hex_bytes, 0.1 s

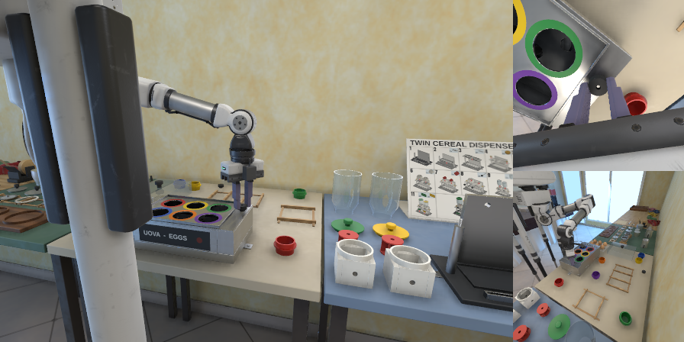R -36 259 689, 0 100 0, 82 1 57, 24. Base. Camera 370, 0 23 97, 100 -1 0

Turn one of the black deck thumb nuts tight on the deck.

7FD7FB801802804AD4FEF800800800
